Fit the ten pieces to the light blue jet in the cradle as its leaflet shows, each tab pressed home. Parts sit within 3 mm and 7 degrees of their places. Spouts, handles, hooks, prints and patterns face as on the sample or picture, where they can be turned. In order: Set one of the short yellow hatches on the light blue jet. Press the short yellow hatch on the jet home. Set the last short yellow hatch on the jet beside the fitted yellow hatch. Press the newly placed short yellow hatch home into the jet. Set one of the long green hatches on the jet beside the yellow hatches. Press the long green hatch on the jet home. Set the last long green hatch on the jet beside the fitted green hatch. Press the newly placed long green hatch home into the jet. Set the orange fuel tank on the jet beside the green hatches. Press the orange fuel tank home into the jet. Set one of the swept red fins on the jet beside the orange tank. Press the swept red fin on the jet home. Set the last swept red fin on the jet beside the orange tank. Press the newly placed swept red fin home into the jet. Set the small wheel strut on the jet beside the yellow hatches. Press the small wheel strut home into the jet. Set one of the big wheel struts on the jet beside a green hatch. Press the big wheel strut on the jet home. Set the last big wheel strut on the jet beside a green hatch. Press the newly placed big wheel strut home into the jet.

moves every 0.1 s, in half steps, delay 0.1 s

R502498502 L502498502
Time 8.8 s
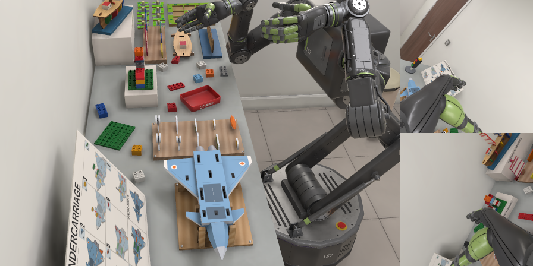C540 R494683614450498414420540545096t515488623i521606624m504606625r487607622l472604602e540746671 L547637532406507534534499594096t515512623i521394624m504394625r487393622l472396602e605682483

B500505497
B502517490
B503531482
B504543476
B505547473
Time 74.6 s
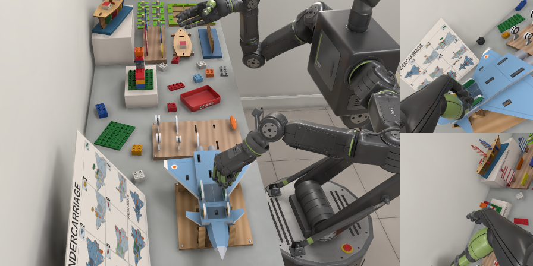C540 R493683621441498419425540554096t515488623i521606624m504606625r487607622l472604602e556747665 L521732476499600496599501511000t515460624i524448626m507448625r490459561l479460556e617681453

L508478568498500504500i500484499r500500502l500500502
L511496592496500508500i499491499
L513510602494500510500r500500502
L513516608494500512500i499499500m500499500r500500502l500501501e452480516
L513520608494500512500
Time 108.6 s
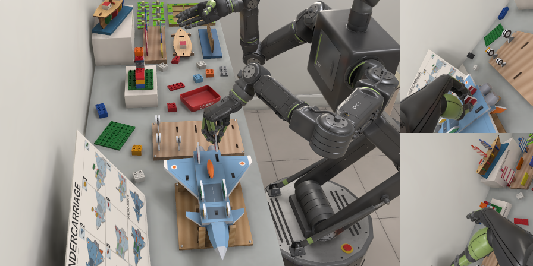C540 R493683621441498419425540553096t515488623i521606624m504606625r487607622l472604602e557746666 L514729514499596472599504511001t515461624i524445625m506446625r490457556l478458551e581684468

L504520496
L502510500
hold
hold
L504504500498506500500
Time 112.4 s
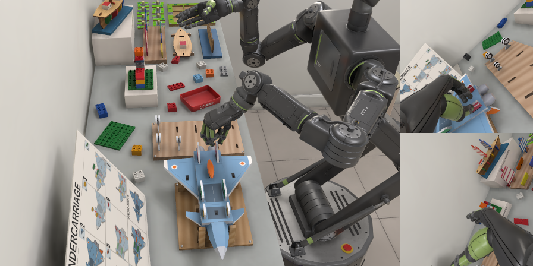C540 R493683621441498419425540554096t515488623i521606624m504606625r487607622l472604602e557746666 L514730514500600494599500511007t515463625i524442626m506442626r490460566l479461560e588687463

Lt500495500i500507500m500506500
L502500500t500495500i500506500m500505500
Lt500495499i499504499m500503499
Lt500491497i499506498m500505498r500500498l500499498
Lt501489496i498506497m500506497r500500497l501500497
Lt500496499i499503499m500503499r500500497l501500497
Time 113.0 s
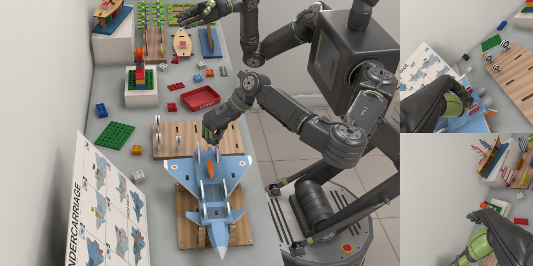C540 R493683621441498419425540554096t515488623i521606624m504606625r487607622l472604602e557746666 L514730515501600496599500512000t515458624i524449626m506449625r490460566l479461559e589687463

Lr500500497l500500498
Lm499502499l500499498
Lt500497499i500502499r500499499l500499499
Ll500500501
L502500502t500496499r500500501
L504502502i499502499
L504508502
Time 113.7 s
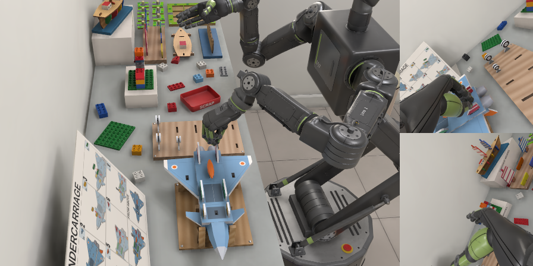C540 R493683621441498419425540554096t515488623i521606624m504606625r487607622l472604602e557746666 L514730515501600496599500512000t515458625i524449625m506449625r490459562l479460556e589687463

L504516500r500500499l500500499
L504520498
L504522496t501492497i499505498m500504498
L502524494t501488495i498508497m500507496r499499498l501499498
Lr500500497l501499498
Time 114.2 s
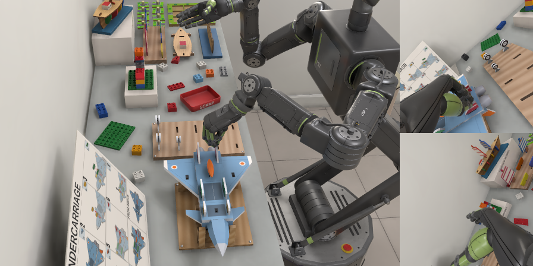C540 R494683621441497419425540553096t515488623i521606624m504606625r487607622l472604602e557746666 L514732515500600496599501511000t516456624i524448626m506449625r490459562l478460556e589689462

L502514494r500500497l501499498
L500502496m499506497r500499497l500499498
L500496496t500491497i498507498m499505498
L500496498500500500500t500495498i498505498m499503498
Lt500493497i498505498m499504498r500500501
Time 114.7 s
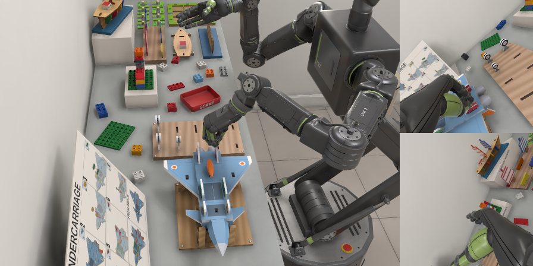C540 R493683621441498419426540553096t515488623i521606624m504606625r487607622l472604602e556746666 L514732515501600496599499512000t516456624i524449626m507450625r490458557l479459552e589688462

Lt500491497i498506498
Lt501490497m499505498
Lr500499499
L500490500t501494497i499503498m500502498r499500500l500500501
L498472502500498500500t500505499i501491501m501493500r500500502l500500502
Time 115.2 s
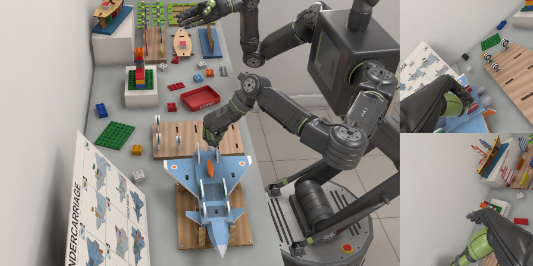C540 R493683621441498419425540553096t515488623i521606624m504606625r487607622l472604602e556746666 L514732515501600496599500512000t515456624i524449626m506450625r490458558l478459552e589688462

L482472520498498502500t500516500i500489499m501484500r500501504l501502505
L460486544492500504500t500518501i501485500m500483501l500501503
L440508564484500506500t500514501i500488500
L430524574478498506500r500500502l500500502
L428536578474500504500m500498500
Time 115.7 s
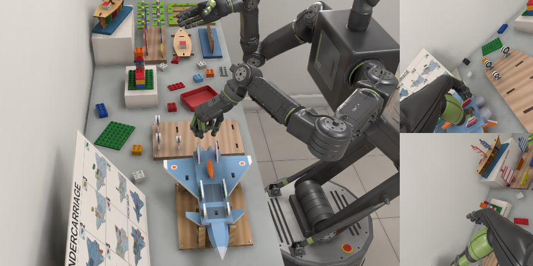C540 R493683621441498419426540554096t515488623i521606624m504606625r487607622l472604602e556746666 L506729522499600490599503512025t515473624i524434626m506433625r490459562l478460556e578686470

L430542574472500498500r500500502
L438550566474498494500r500500502l500500501
L448554556480500492500
L464556536488500494500
L482554518r500501501l501501501
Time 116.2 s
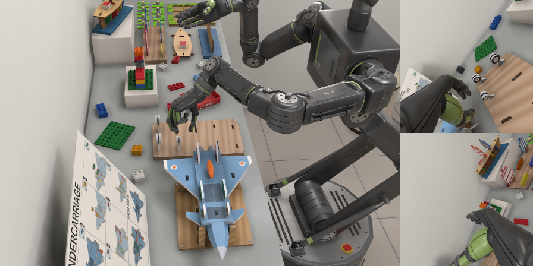C540 R493683621441498419426540554096t515488623i521606624m504606625r487607622l472604602e556746666 L487742541504594467599501512029t515475624i524431626m506431625r490459565l478460559e555690500

L496544504
L502532498
L502516498
L502506500
hold
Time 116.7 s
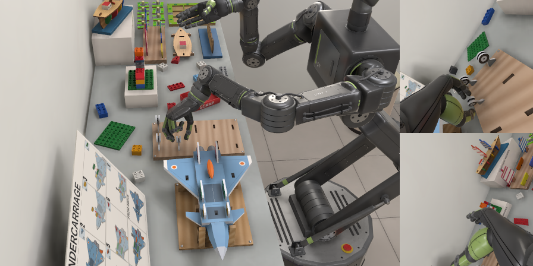C540 R493683621441498419425540553096t515488623i521606624m504606625r487607622l472604602e556746666 L485752542504594466599500513030t515475624i524431626m506431625r490460566l479461560e554694502

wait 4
L502496496
hold
hold
Lt500499500i500503500m500501500
L502500502t500495500i500507500m500505500
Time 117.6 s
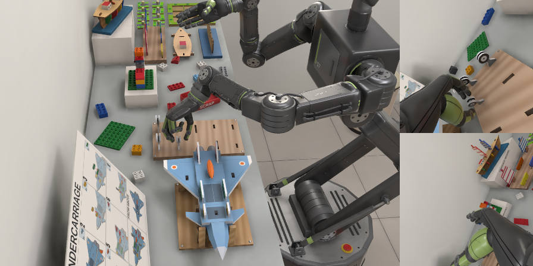C540 R493683621441498419426540553096t515488623i521606624m504606625r487607622l472604602e557746666 L485752542504594467599501513029t515475624i524431626m506431625r490460566l479461560e555694502

L500500504
L502500504t500495500i500507500m500505500
L502500502t500496500i500507500m500505500
Lt500496500i500507500m500505500
Lt500496500m500505500
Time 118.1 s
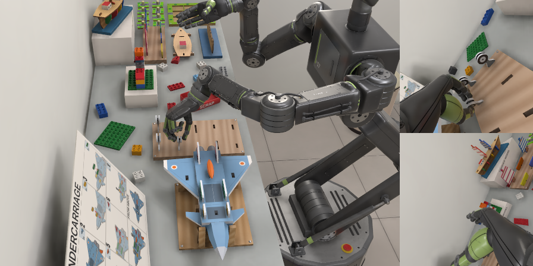C540 R493683621441498419425540553096t515488623i521606624m504606625r487607622l472604602e557746666 L485752543504594467599501513015t515469625i524441626m506438625r490460566l479461560e554694502

L502498498t500501500i499502499m500505500
L502496498t500497499i499505498m500501499
L502486498t500492498i499506498m500502499r500500499l500500499
L502470498t501486496i499507498m500502498r500500497l500500497
L504448492m500503498l501500497
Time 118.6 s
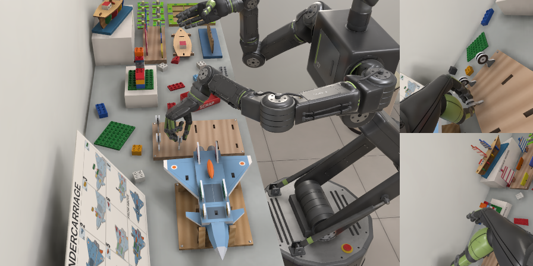C540 R493683621441498419426540553096t515488623i521606624m504606625r487607622l472604602e557746666 L485750543504594466599501513012t515469625i524444626m506441625r490460565l479461559e554693502

L508432484498500502500t501489497m500504498r500500497
L516420462498500504500i498507498r500500497l501499497
L524422438498500508500
L530434416498500510500t502490497m499505498r500500497l500500498
L535452404498500510500r500500497l500500498
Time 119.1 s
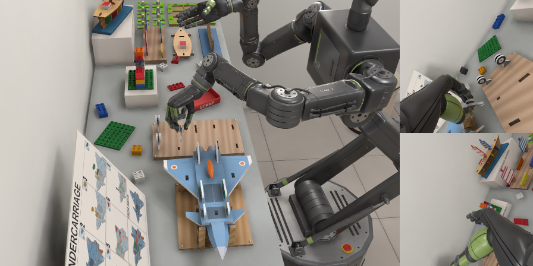C540 R493683621441497419425540553096t515488623i521606624m504606625r487607622l472604602e557746666 L488734535500594465599504512011t514468624i524444626m507440625r490460561l479460555e558684494

L537466398498500510500
L537474396498500508500
L539478396498500506500r499499498l500499499
L537476396
L537476396500500498500
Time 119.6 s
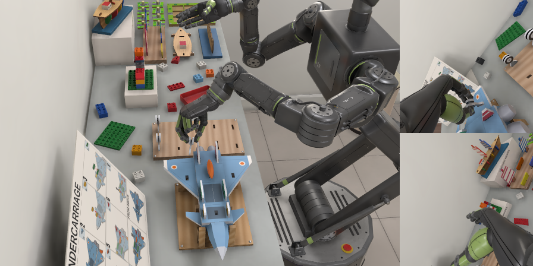C540 R493683621441498419425540553096t515488623i521606624m504606625r487607622l472604602e557746666 L497725508492593464598513512011t515468624i524444626m506441625r490460558l479460552e576681472

L537478396500500492500r500498499l500499499
L535476396502500490500
L535476396502498488500
L535480396502498486500
L535484398502500488500
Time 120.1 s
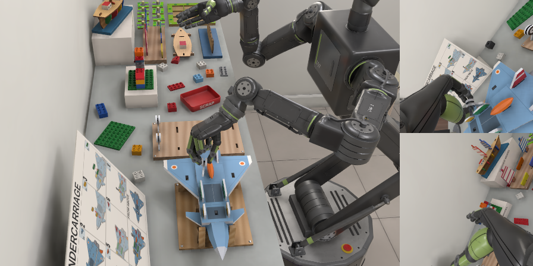C540 R493683621441498419425540553096t515488623i521606624m504606625r487607622l472604602e557746666 L506719480498594465599507512011t515468624i524444626m506441625r490458556l478459551e595682460

L533498406502500490500
L528512420502500492500
L520530444
L512538468500500498500
L506536488
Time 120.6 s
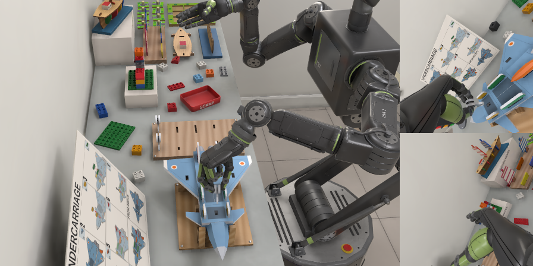C540 R493683621441498419425540554096t515488623i521606624m504606625r487607622l472604602e557746666 L514722457505594467599498512011t515468624i524444626m506441625r490457556l478459551e608685455

L504524500
L502510504t503490497
hold
hold
hold
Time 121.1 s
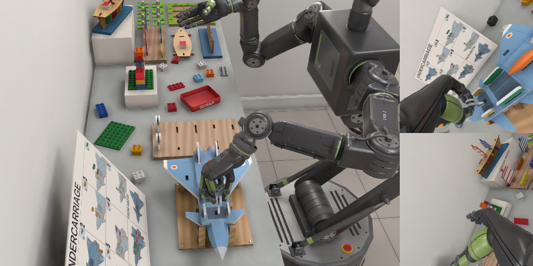C540 R493683621441498419425540554096t515488623i521606624m504606625r487607622l472604602e557746666 L515727456506594467599498512011t515468624i524444626m506441625r490458556l478459551e608687454

hold
L500498504
L500498506
hold
hold
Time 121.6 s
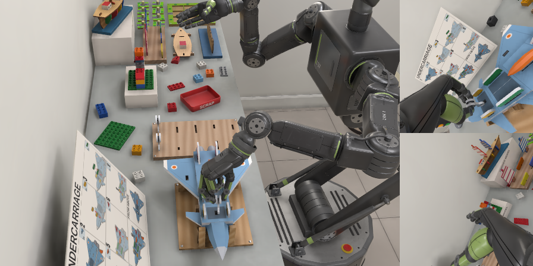C540 R493683621441498419425540554096t515488623i521606624m504606625r487607622l472604602e557746666 L514727456506594467599498512011t515468624i524444626m506441625r490457556l478459551e608687455

hold
L498496502502492502500
L494498504504484506500
L494500504502488504500
L498502504
L502502502
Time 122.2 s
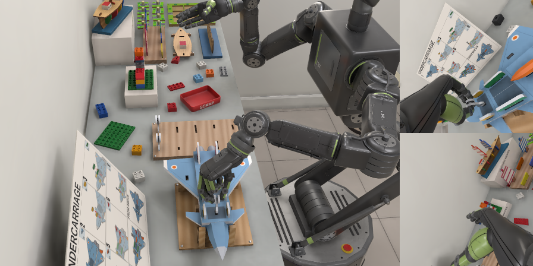C540 R493683621441498419425540554096t515488623i521606624m504606625r487607622l472604602e557746666 L513728457506595469598500519011t515468624i524444626m506441625r490458556l478459551e607687455

L502504502
L502506502
L502508502
hold
hold
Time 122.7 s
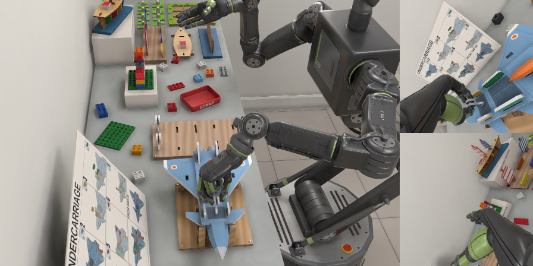C540 R493683621441498419425540554096t515488623i521606624m504606625r487607622l472604602e557746666 L513730457506595469598500520011t515468624i524444626m506441625r490457556l478459551e606687455

hold
L502500502t501495499i499504499m500502499
Lt499500500i500501500m500501500
Lt500502500i500498500m500498500
L502496502t500504500i500496500m500496500
L502490500504502502500t500505500i500489499m500494500r500501502l500501501
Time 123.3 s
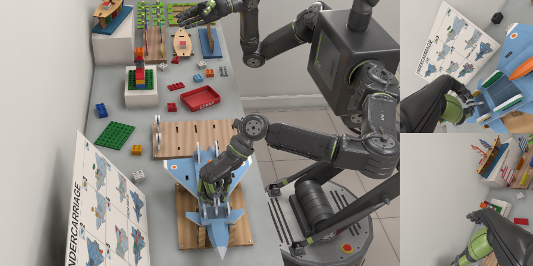C540 R493683621441498419425540554096t515488623i521606624m504606625r487607622l472604602e557746666 L513730457506595469598500520014t515470624i524443627m506441625r490457556l478459551e607687455

L502482500510504502500t500503500i499492499r500503503l501503503
L502476498518506504500t500499500r500502506l501502505
L504474498522508504500i500500499r500501504
L504482498514506502500i500501500r500500503
Lr500500502l500500502
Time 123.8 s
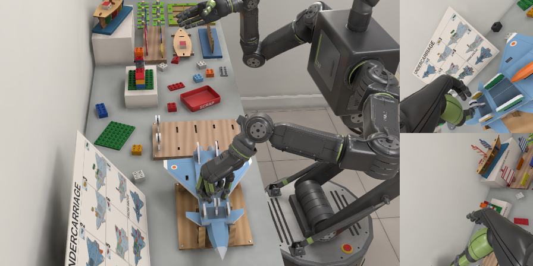C540 R493683621441498419425540554096t515488623i521606624m504606625r487607622l472604602e557746666 L513726457503598480599500515024t515473624i524434625m506435625r490460561l479461556e609687454

Lr500500502
Lr500500502l500500502
L502498502502500500500t500495500i500506500m500505500r500500503l500500502
L506498502508504502500
L508496502512506504500t500495500i500506500m500505500
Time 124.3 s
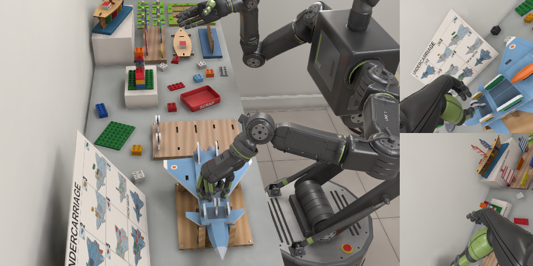C540 R493683621441498419425540554096t515488623i521606624m504606625r487607622l472604602e557746666 L513726457502599483599500514017t515470624i524438626m506437625r490460565l478461559e610687454

L506496500t500496500i500506500m500505500
Lt500496500i500506500m500505500
L500498502502500500500t500496500i500507500m500505500
L500500504t500495500i500506500m500505500
L502502504t500495500m500505500
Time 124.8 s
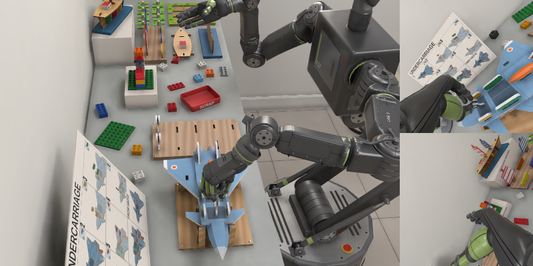C540 R493683621441498419425540554096t515488623i521606624m504606625r487607622l472604602e557746666 L514726457500599488599501511004t515464624i524446626m506444626r490460566l478461559e612688454

L502504502t500495500
L502512502t500498499i500502499m500502499
L502520502t500494498i499503499m500503499r500500499l501500499
L504528502t501490496i499504498m500505497r500500497l501499498
L504534500t502487496i498504498m500506498l501499497
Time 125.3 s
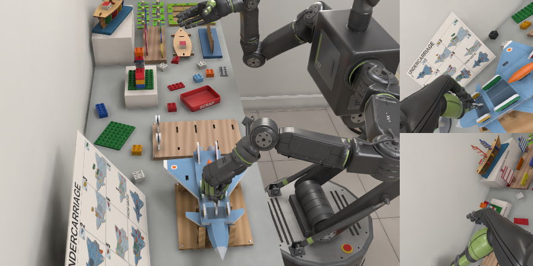C540 R494683621441497419425540553096t515488623i521606624m504606625r487607622l472604602e557746666 L514727457499599488599502511000t514459624i523452625m506450625r490460566l479461559e612689453

L502536498r500500497
L500534496m499505497r500500497l500500498
L500518496r500500497l500500498
L500504496r500500497l500500498
L500500496500500498500r500500497l500499498
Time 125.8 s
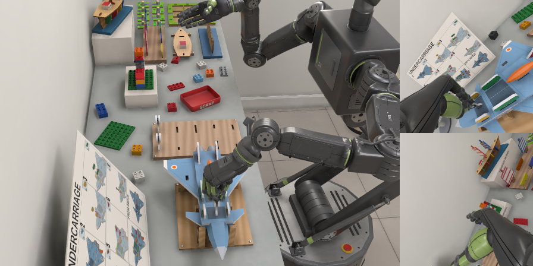C540 R494683621441497419425540553096t515488623i521606624m504606625r487607622l472604602e557746666 L514728458499599488599502511000t513457624i522453625m506450625r490460561l479460555e612689453

Lt503488496m500505498r500499497l500499498
Ll500499498
Lr500499498l500499498
Lt503490496r499499499
Lm500504498r499499499
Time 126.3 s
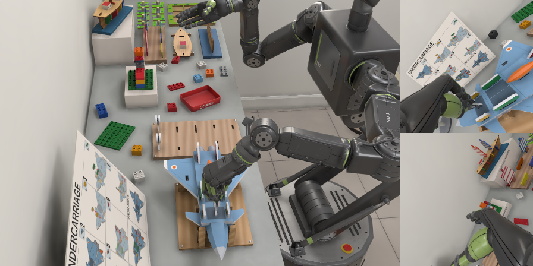C540 R493683621441498419425540554096t515488623i521606624m504606625r487607622l472604602e556746666 L514727457500599488599502511000t513458624i522453625m506450625r490459557l478458551e612689453

Lr500498499
hold
L502496500t502493498i501499500m500502498r500499499l500500499
L500478502t501501499i502491502m500495500r500501502l500500501
L494466514500500502500t501512500i502484502m500486501r500502506l501501503
L482468542t501517501i502479502m500482501l501502507
L470482568498500504500t500515501i500485500r500501504l500502504e466486510
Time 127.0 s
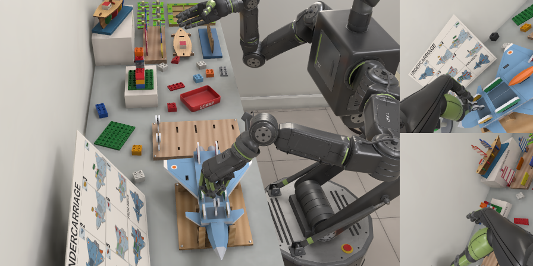C540 R493683620441498419425540554096t515488623i521606624m504606625r487607622l472604602e556746666 L512723461499599488599502511015t514468624i524439627m506438625r490459561l479460554e609687454

L458496586496500508500i500491499r500500502e456486514
L453508594494500510500t500503500r500500502l500500502
L453516598492500512500i500499499r500500502
L455520598490500514500t501500500r500500502
L455520596492500512500r500500502l501500501
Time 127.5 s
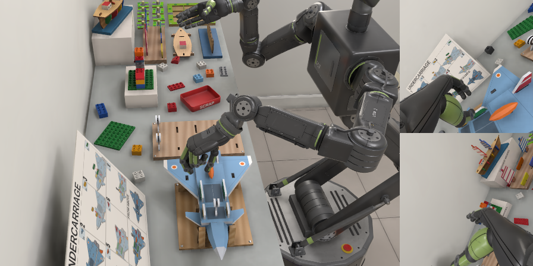C540 R493683621441498419426540554096t515488623i521606624m504606625r487607622l472604602e556746666 L499725484490598482599512511030t514476624i524431626m506431626r490459564l478460558e595686459

L455520596492500508500
L453520596492500504500
L453520596492498500500l500500501
L451518594494498496500
L451518594496500492500e420492580
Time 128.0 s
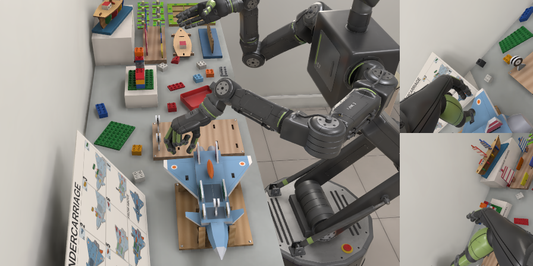C540 R493683621441498419426540554096t515488623i521606624m504606625r487607622l472604602e556746666 L486731509489596475598514511030t515475624i524431626m506431626r490459566l479461560e574686474

L451518594496500490500e424496588
L451518594496500488500
L453522592498500488500
L456526586500500490500
L462530576500500494500
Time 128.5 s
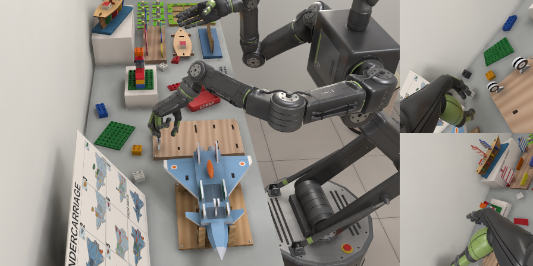C540 R493683621441498419426540554096t515488623i521606624m504606625r487607622l472604602e557746666 L474737532499596473599504511030t515475624i524431626m506431626r490459566l479461560e558687494

L472536558500500496500
L486544532
L496542510
L500534500
L502520498
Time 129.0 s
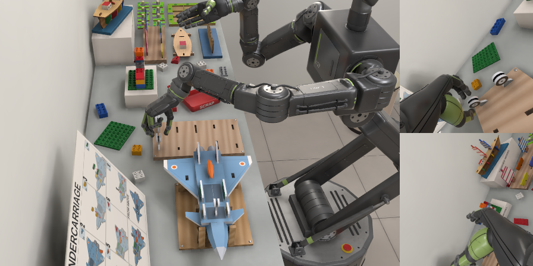C540 R493683621441498419426540554096t515488623i521606624m504606625r487607622l472604602e556746666 L469749542502596473599501512030t515475624i524431626m506431626r490459566l479461560e552693510

L504510498
hold
L502496498
hold
L502498500t500495500i500506500m500505500
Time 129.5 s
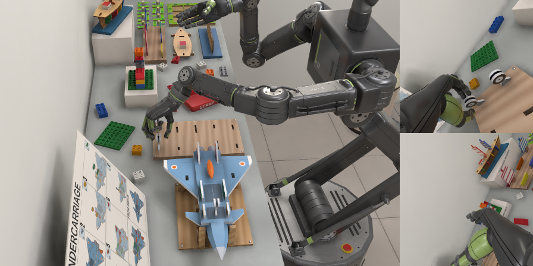C540 R493683621441498419425540553096t515488623i521606624m504606625r487607622l472604602e557746666 L469750542502596473599501511030t515475624i524431626m506431626r490459566l479461560e552694510

L500502500
L500504500i500506500m500506500
L500502498t500496500i500506500m500506500
Li500506500m500506500
L502498498t500496500i500506500m500506500
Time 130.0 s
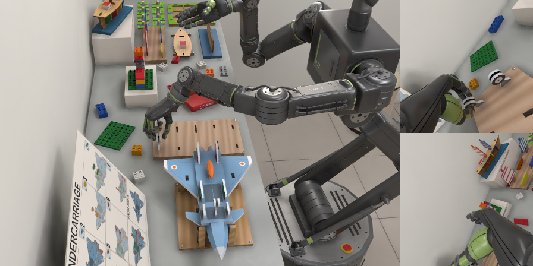C540 R493683621441498419426540553096t515488623i521606624m504606625r487607622l472604602e557746666 L468751543502596473599501511016t515469624i524439626m506439626r490459566l479461560e551694511

Lt500501500i499507500m500506500
Lt500497499i499502499m500501499
Lt501491497i499503498m500502498r500500498l500500498
Lt501487497r500500497
L502496498t501489497i499504498m500503498l501500497
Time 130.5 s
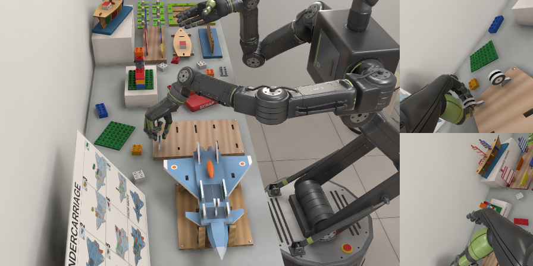C540 R493683621441498419426540553096t515488623i521606624m504606625r487607622l472604602e557746666 L468751543502596473599501511012t515468624i524442626m506442625r490459564l479460558e551694511

L502484498i499506498m500504498r500500497
L504468496t501492498m500505498r500500497l501499498
L506448492500500502500l500500498
L512434480500500504500r500500497l500500498
L524428456500500508500
